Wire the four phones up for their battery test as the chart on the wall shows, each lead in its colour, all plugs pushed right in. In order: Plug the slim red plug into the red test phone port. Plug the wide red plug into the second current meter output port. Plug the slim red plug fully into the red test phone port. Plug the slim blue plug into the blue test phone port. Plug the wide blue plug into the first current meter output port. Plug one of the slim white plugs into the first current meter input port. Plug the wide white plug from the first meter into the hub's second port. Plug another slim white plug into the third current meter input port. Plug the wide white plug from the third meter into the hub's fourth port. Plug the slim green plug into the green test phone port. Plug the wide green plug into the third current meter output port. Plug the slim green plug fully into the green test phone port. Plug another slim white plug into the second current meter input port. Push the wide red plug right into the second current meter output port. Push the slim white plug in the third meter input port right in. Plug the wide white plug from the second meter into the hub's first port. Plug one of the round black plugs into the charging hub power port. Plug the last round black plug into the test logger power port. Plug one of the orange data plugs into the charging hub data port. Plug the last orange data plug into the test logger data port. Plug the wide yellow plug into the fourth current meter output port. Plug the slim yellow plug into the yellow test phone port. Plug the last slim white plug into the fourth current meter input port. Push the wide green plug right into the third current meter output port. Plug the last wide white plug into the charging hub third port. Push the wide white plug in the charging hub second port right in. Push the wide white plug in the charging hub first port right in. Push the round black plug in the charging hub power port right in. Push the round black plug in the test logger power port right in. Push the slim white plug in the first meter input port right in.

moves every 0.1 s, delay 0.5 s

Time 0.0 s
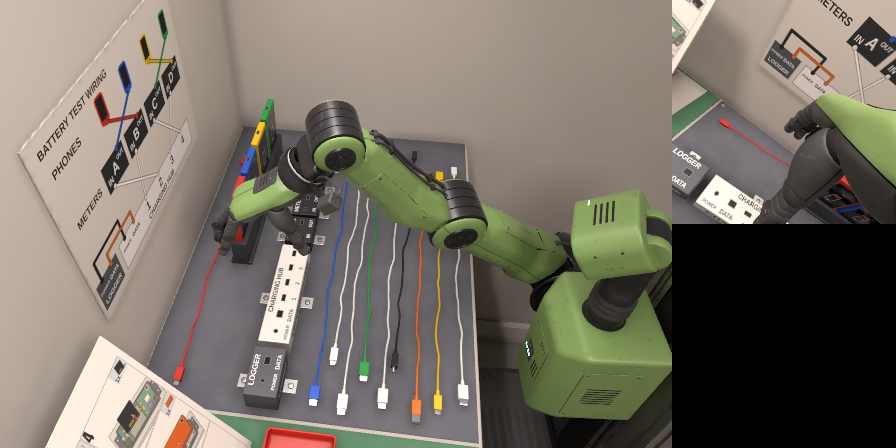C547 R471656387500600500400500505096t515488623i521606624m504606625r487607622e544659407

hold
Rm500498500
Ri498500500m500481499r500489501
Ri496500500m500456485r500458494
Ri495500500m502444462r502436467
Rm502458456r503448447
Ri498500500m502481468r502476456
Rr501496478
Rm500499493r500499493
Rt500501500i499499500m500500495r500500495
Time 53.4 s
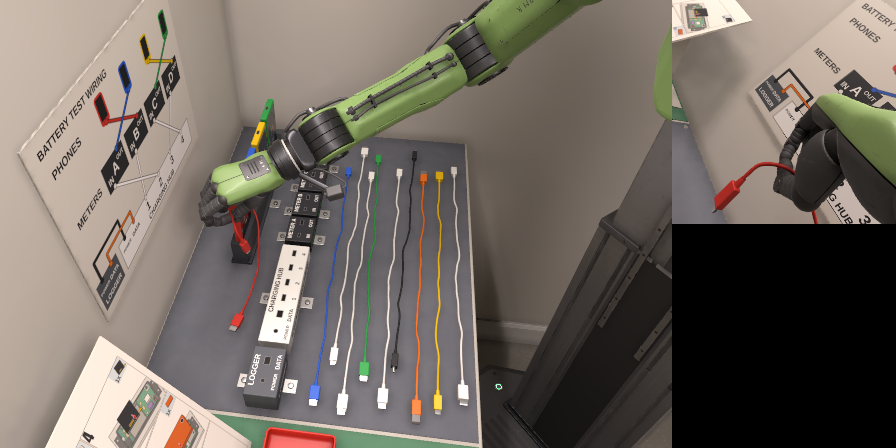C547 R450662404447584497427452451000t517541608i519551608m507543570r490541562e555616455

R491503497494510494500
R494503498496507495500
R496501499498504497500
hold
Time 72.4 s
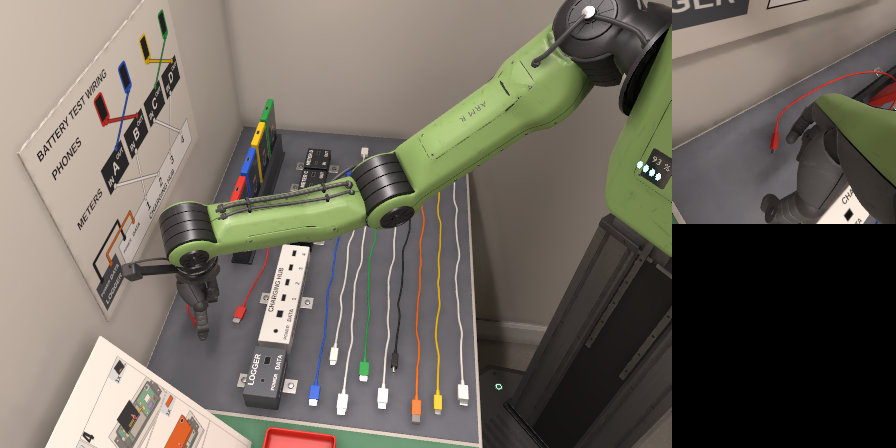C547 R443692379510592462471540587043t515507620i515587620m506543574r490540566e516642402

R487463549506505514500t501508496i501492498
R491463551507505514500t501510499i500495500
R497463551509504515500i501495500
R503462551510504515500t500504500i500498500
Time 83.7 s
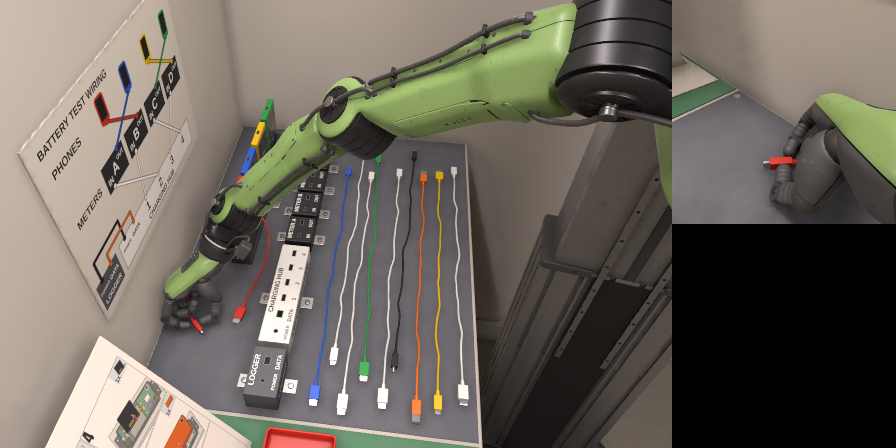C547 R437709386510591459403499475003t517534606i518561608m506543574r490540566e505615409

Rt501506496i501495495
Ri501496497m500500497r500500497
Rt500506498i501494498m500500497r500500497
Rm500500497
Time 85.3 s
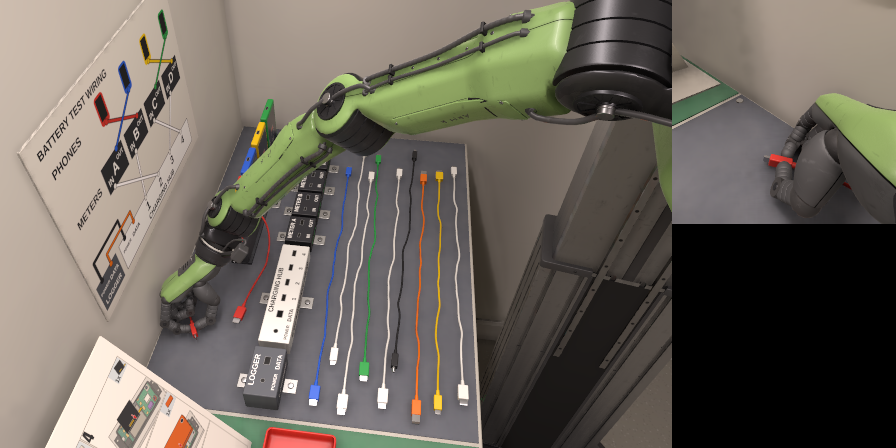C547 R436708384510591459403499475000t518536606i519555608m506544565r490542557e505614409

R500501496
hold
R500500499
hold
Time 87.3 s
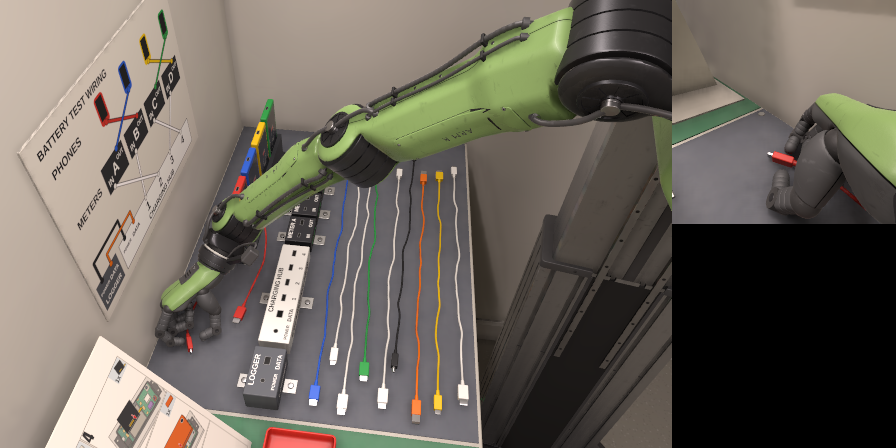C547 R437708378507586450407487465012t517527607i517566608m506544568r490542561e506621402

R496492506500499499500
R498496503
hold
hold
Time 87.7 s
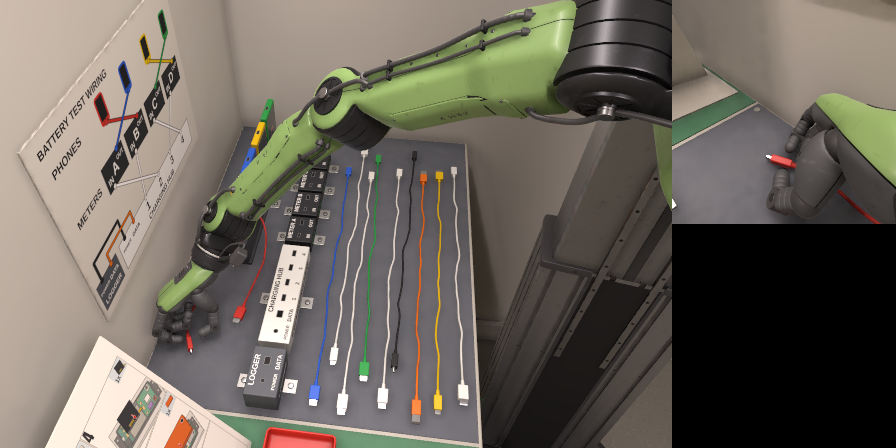C547 R438706379513590459405500470013t517527606i517567608m506544573r490540565e504612410

R499502496501505499500t501504500i501495500
R497503493501510497500t501505500i501494500
R496502491501512497500
R497502492501512497500t500503500i501494500
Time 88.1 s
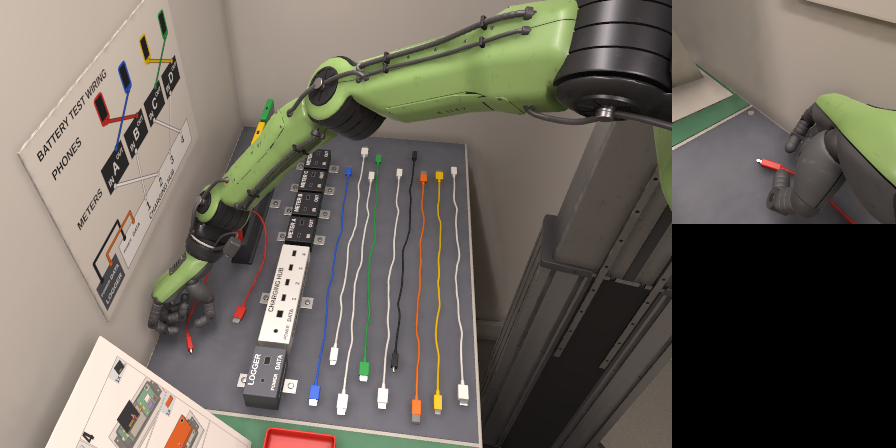C547 R436703381515590459405501469012t517527606i517567608m506543574r490540566e502608411

R499504495500509499500
R500505499500505500500
R501504500t500502500
Rt500502500
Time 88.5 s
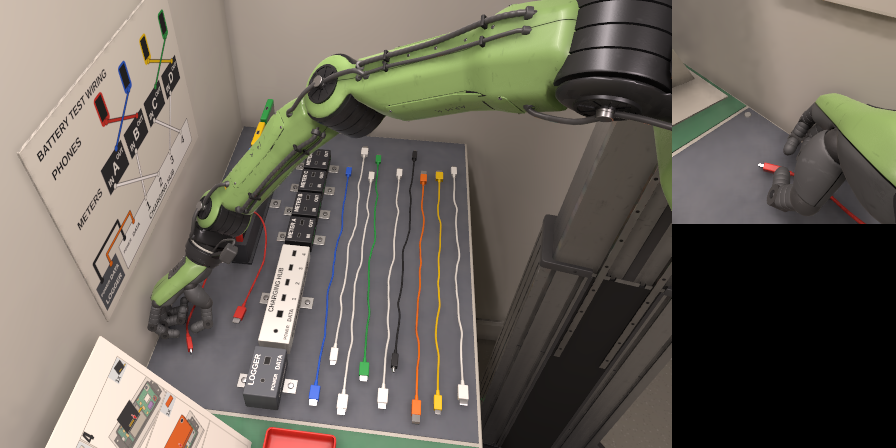C547 R435704379513590459403504478007t518531607i518562608m506543574r490540566e502608411

Rt500503500
Rt500499499i500499499
Rt500502498i500496498m500500498r500501498
Rt500501500i499500500m499500500r500501500
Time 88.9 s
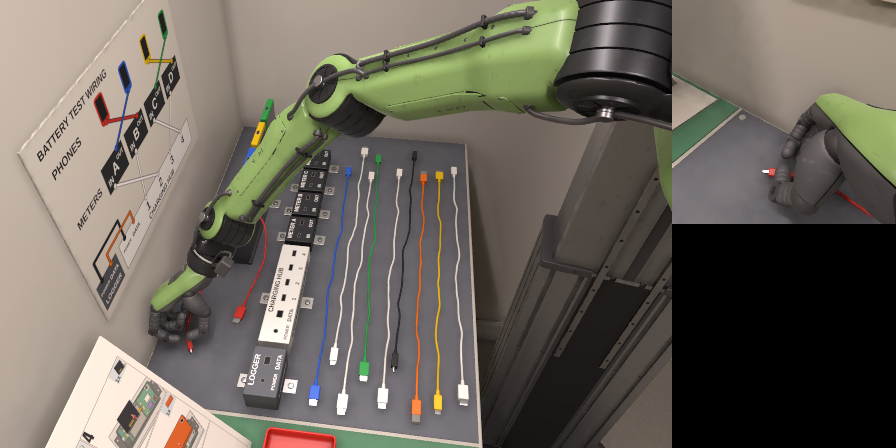C547 R435705377510590458401506489002t518533607i519557608m506544574r490540566e502608412

R500501500m500500501
R500503500500501501500i500502501r500500501
R500504500i500501500
R501502500
R503501501
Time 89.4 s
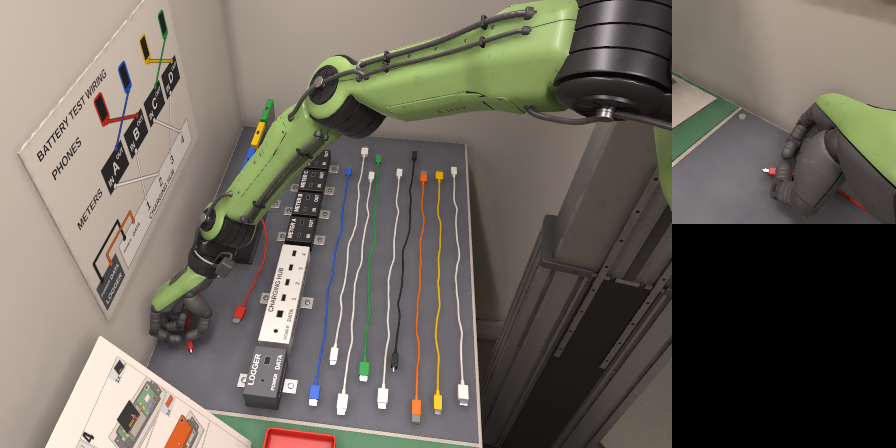C547 R435706377510590458401506489000t518535606i519556608m506544574r490540566e502608412

R504501501500499499500
R505501501500498499500t499499501
R505501501500498499500
R504501501500498499500t499497502
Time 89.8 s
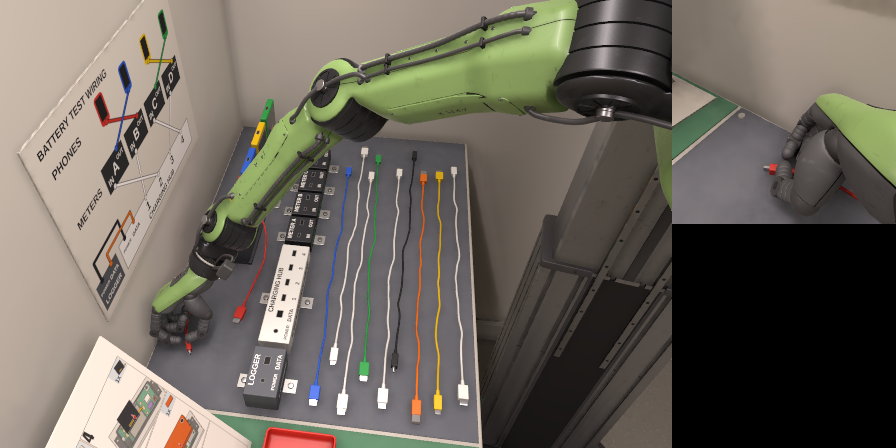C547 R435706377509590458401505490000t518537606i519557608m506543575r490541566e503609411

R504501501t499497503
R503502501501499500500t499498502
R503501500500498500500t499499501
R503501500t500501500
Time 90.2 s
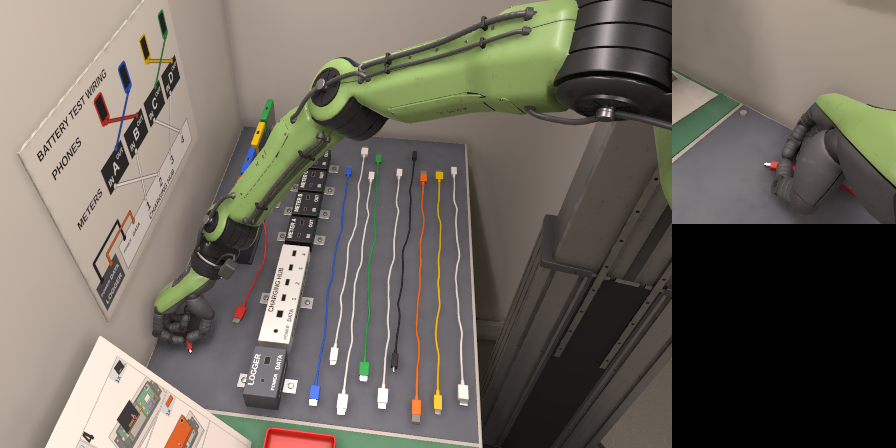C547 R436707377510590458401506488000t518539605i519557608m506544575r490541566e503609412

R504501501t500501499
R503501501
R503501500501500500500
hold
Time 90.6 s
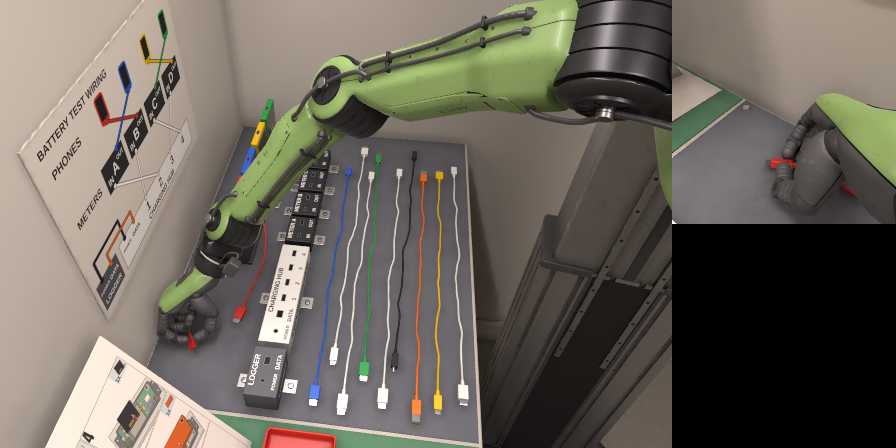C547 R438707378512590459401507486000t517535607i519557608m506544575r490541566e503609412

hold
R501500501500499500500
R501498501i499501501
R501497500500499499500
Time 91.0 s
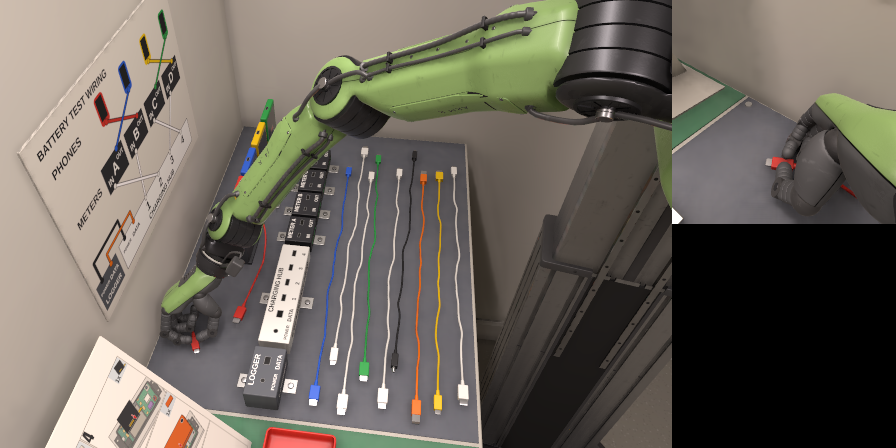C547 R439707378513590459401507485000t517536607i519557607m506544575r490541566e503609413

Ri499501501
hold
R500500500i500499500
hold
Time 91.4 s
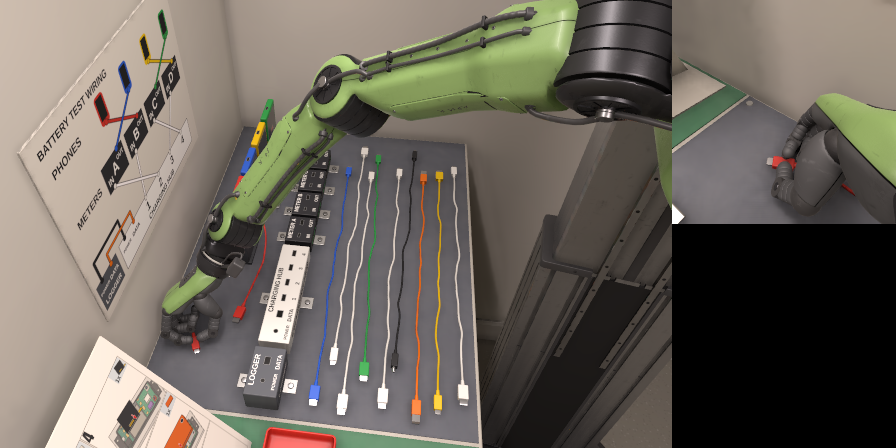C547 R439707378513590459401507484000t517536607i519557607m506544575r490541566e503609413

hold
R499500499502506499500t501498500i500503500
R498501499504513499500t500491501i499510499
R498500498505515499500t500491501
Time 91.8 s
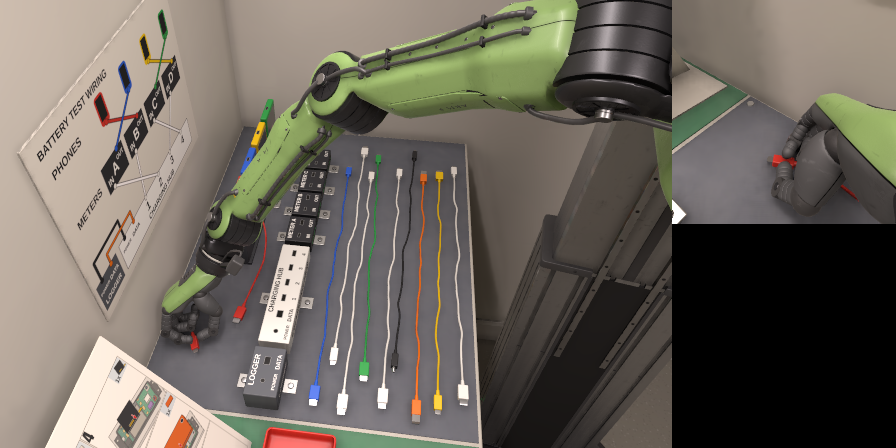C547 R439707378514590459402508483000t517536606i518558608m506544575r490541566e503608413

R499499499504515500500
R500497500504515501500t500497499
R502496501504515501500t500499499
R504495501504515502500
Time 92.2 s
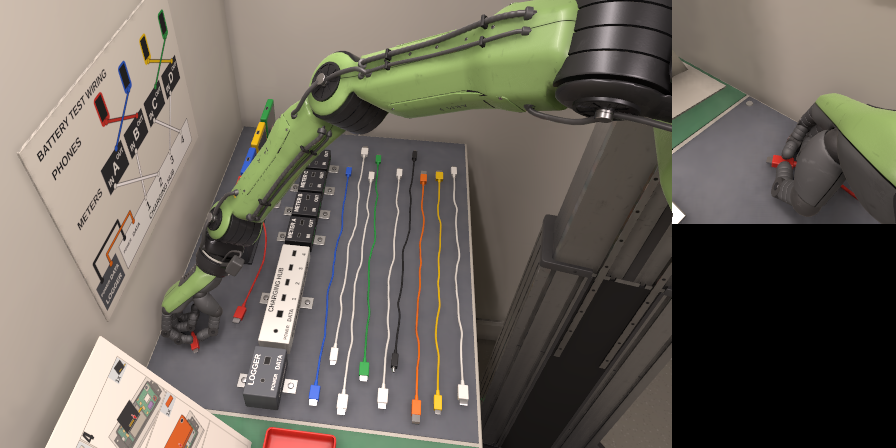C547 R439707378513591460401508487000t517536606i518557608m506544575r490541566e503607413

R504494502503514503500
R503492507503510502500
R502492513502506500500
R501495510
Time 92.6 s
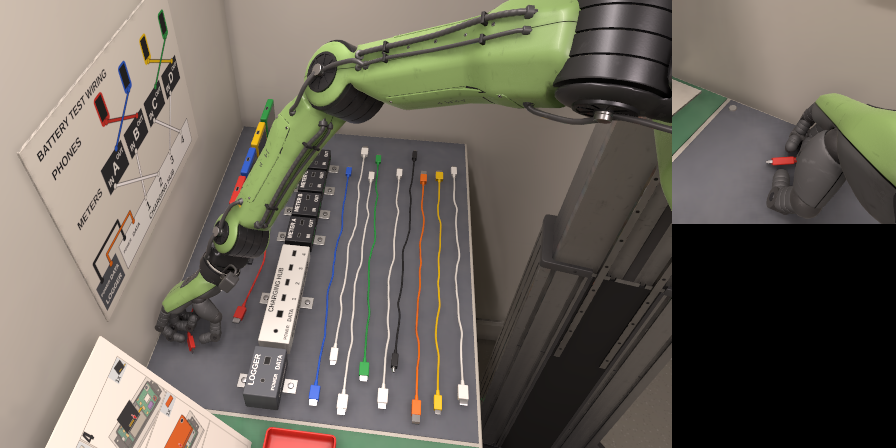C547 R438707378505593464401509510013t517527607i517567607m506544575r490541566e501604415

R500498504
R500500501500500500500
hold
R500500499500499500500t500504500i500496500
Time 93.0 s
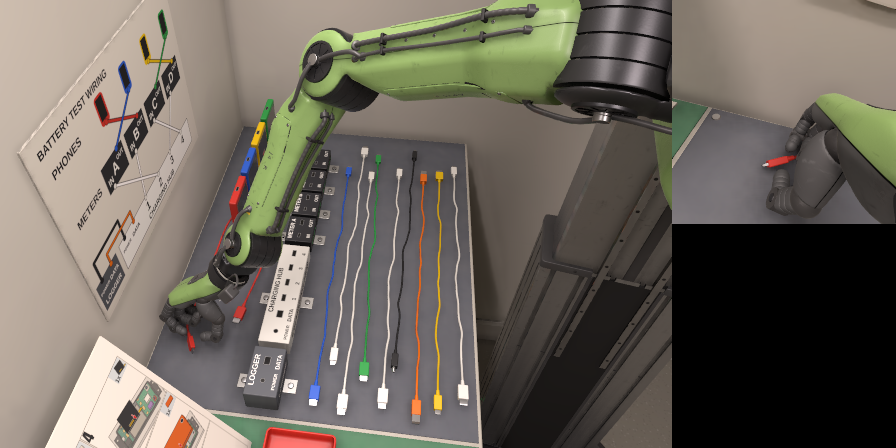C547 R439704380495595468405505530013t517527606i517567607m506544575r490541566e500600415

R497502497499493499500t500505500
R494504495498487498500i500496500
R493505495497484498500i500497500
R494504495497483499500
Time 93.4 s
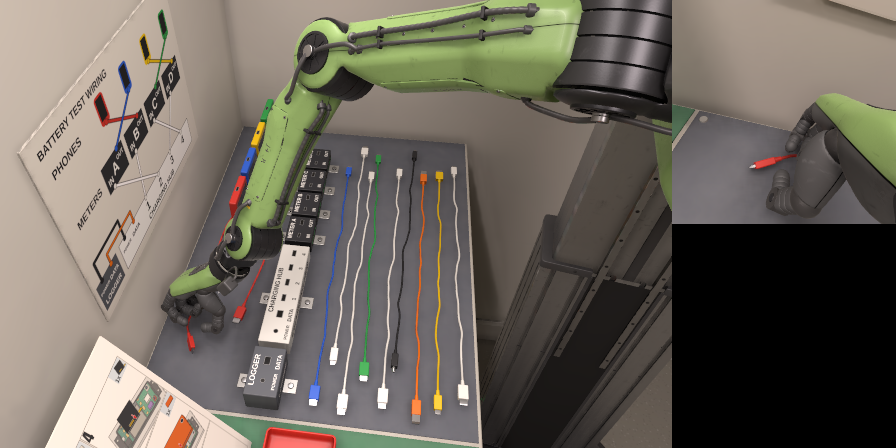C547 R439703382495595469405505532013t517527606i517567607m506544575r490541566e498597416

R495502495496483500500t500499499m500500499
R496501496496483501500t500501500
R498500497496483502500t500500499i500498499
R499499497496483503500t501503499i501496499m500500498r500500498
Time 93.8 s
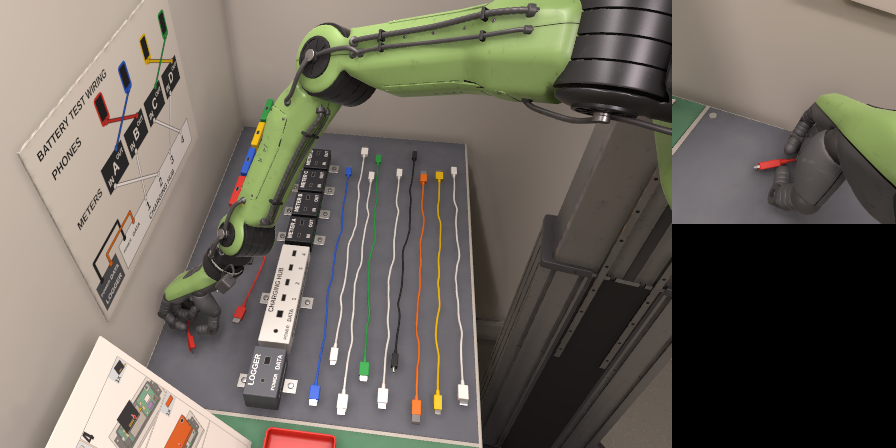C547 R438704381501594467402508519007t517532606i518563607m506544575r490541566e499599415

R501498498495483504500t501500500i500499500m500500501r500499500
R502497498495484504500t500500501i500501501
R502501499497491503500
R502505500499499502500
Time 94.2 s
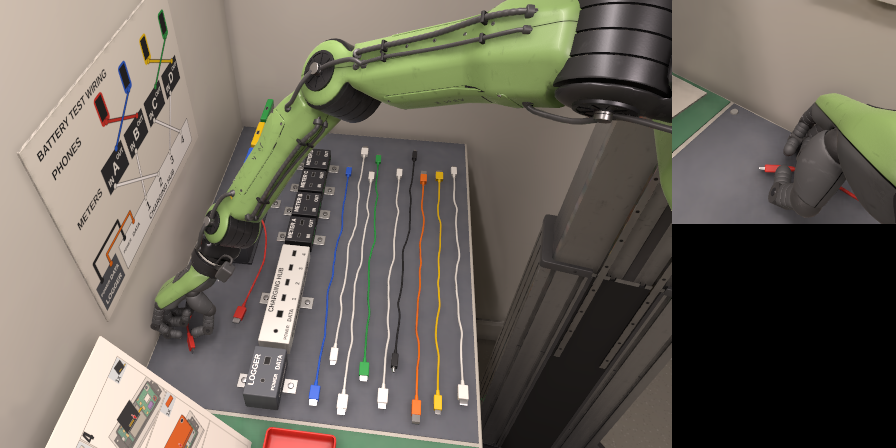C547 R436705379510593464401508493005t517532606i518562608m507543574r490541566e500603414

R502506500
R501505500500502500500
R502503501500501500500
R504502502500499500500
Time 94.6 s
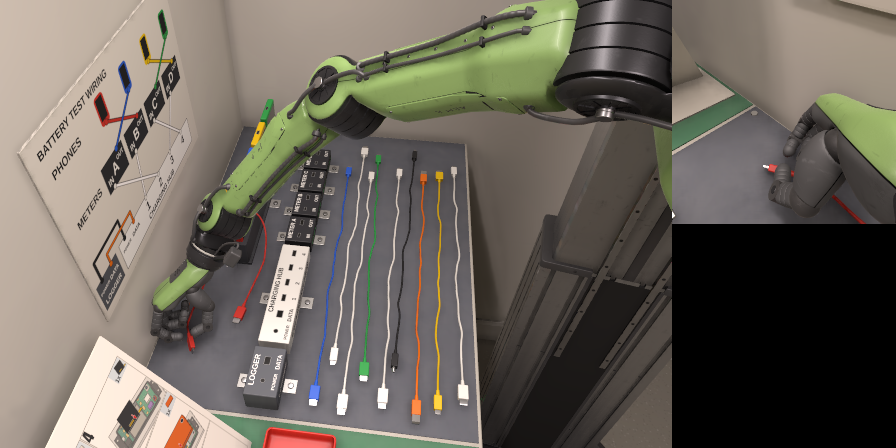C547 R436704378513591460405501470004t518533606i518561608m507543574r490540566e502608411

R505501502500498500500
R505501501500498500500
R504500501
R503500501500499500500
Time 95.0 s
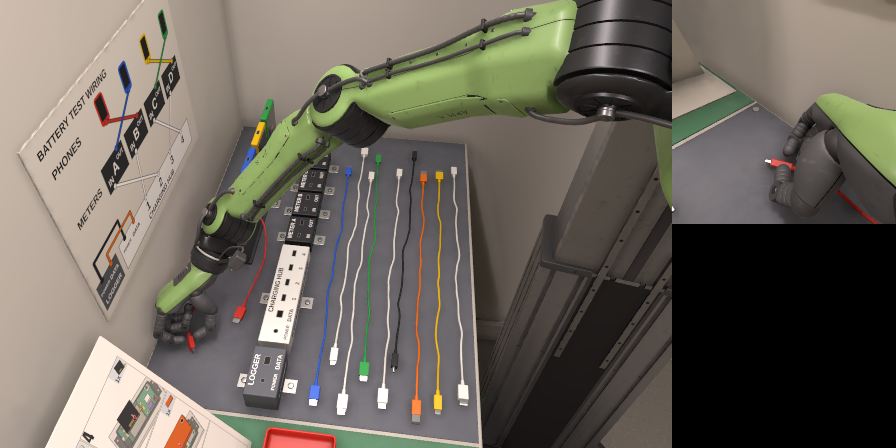C547 R437706378512591460404500471004t518533606i518561608m507543575r490540566e503611410

R503501501
R503501500
R502501500
R501501500
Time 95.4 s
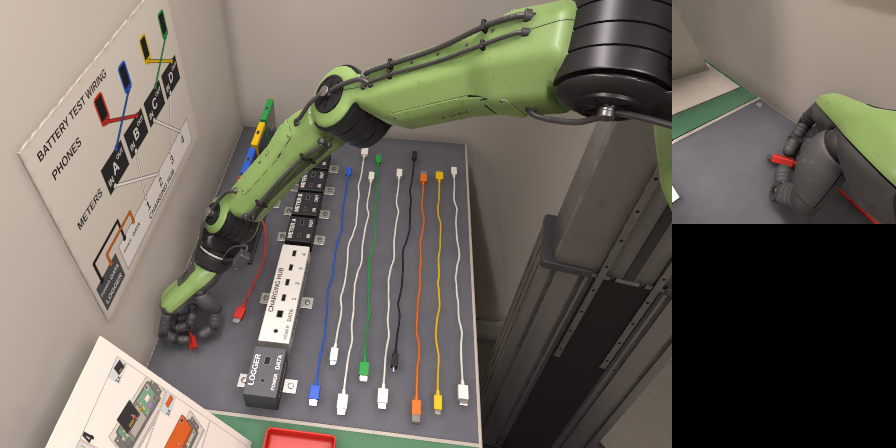C547 R439707379513591460405500469004t518533606i518561608m507543575r490540566e504611411

R501501500
Ri499501501
hold
hold
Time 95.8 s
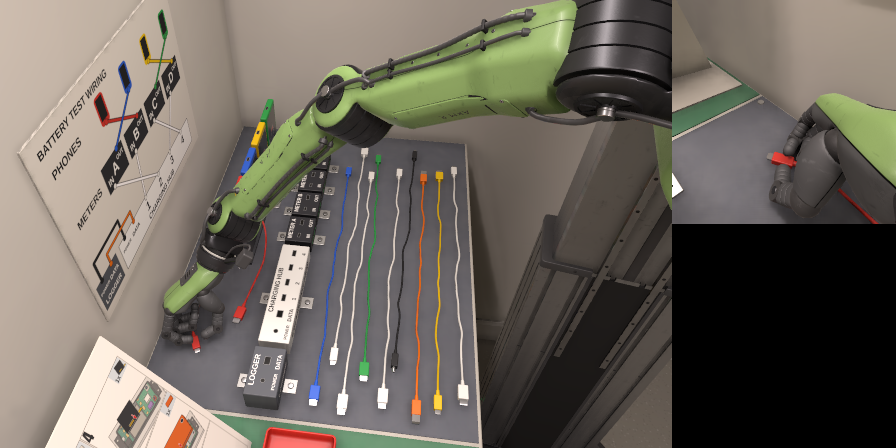C547 R440707379514591460405500468004t518533606i518561608m507543575r490540566e504612411

R500501500
R498501501500501500500
R497501501
R497501500500502500500
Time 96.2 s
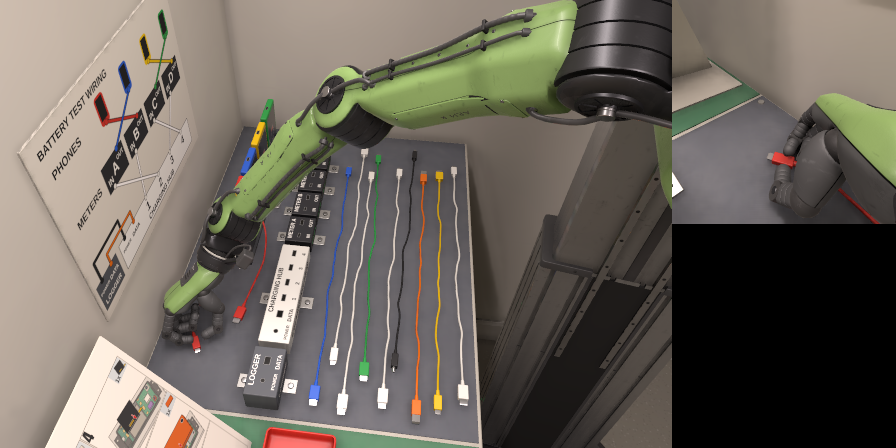C547 R440708379514591460405500468004t518533606i518561607m507543575r490540566e504612411

R497501499i499502502
R499501499500501501500
R500502500500501501500
Ri499501501
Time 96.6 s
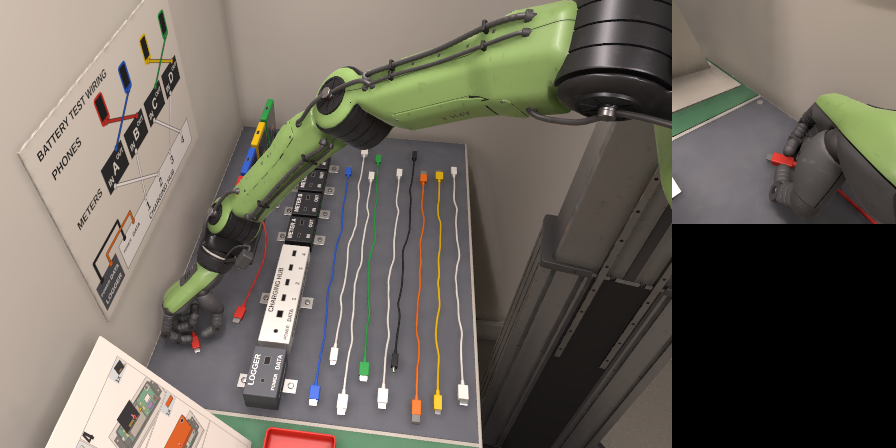C547 R439708379513591460405500469004t518533606i518560607m507543575r490540566e504612411

R501502500i500499499
R501503500500501500500
R501503500
R500504500500502500500
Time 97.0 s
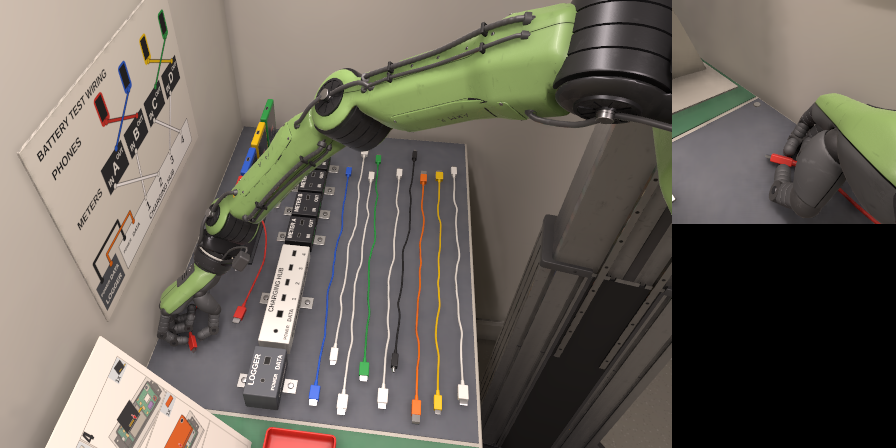C547 R438708379512591460405499470005t518533606i518562609m507543575r490540566e504612410

R500504500
Ri500499500
hold
hold
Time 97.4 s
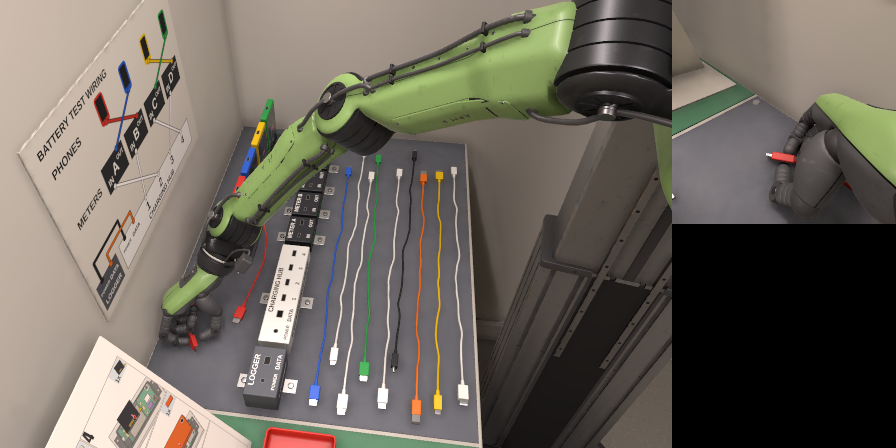C547 R438709379511591459404499472005t517533606i518562608m507543575r490540566e505614410

hold
R499501499
R497499498
R496495498500499500500
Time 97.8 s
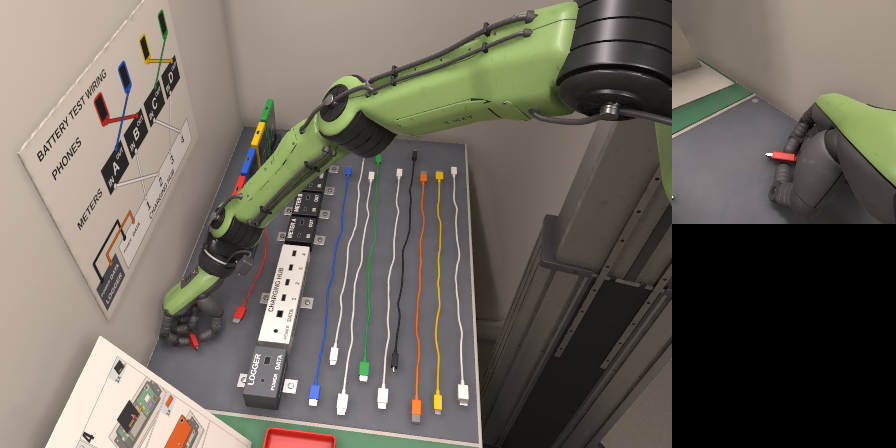C547 R438709379510591459404499473005t518533606i518562608m507543575r490540566e505614409

R498492499500498499500
R501494500500497499500
R504498501
R505500501500498500500
R505501502500498500500
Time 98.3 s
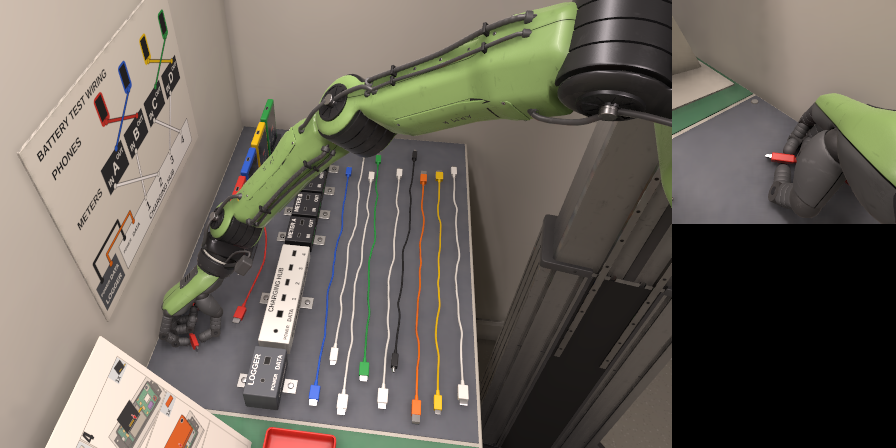C547 R438709379510591459404499473005t518532606i518561608m507543575r490540566e505614409

R504501502
R504501501500499500500
R504501501500499500500
R503501501
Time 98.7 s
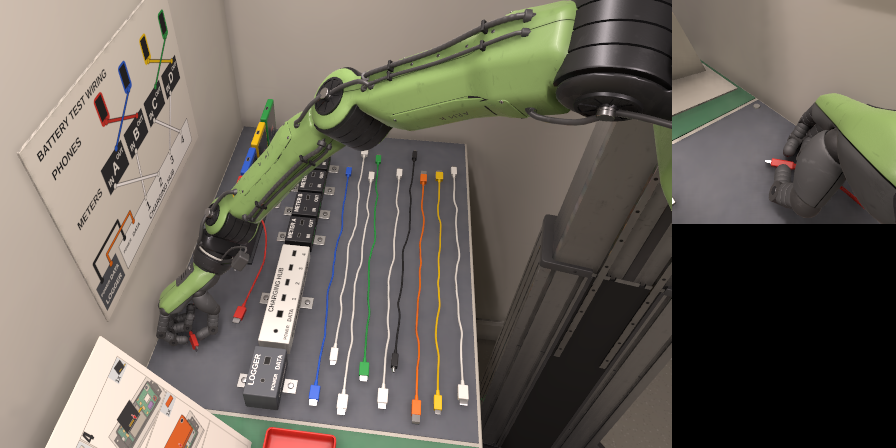C547 R438707379512591460405499470004t518533606i518561608m507543575r490540566e504612410

R502502501
hold
R501500500
R501498500500499500500
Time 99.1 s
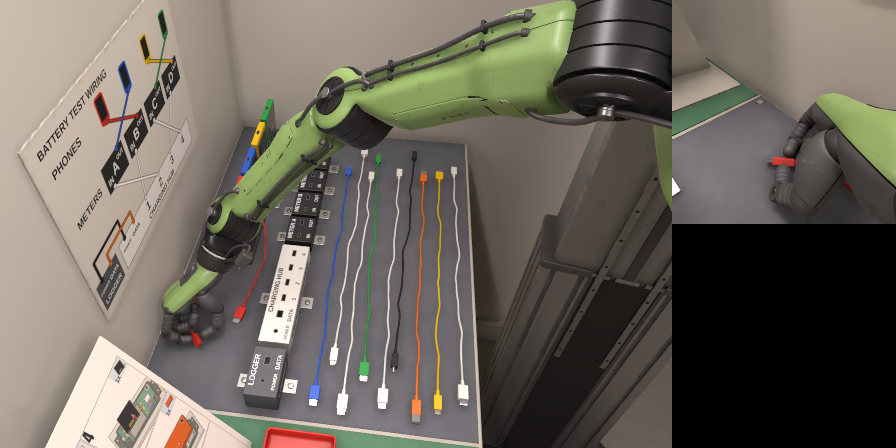C547 R440708379513591460405500468004t518533606i518561608m507543575r490540566e504612411

hold
R500497500500499500500
R499496500
R499495499500499500500
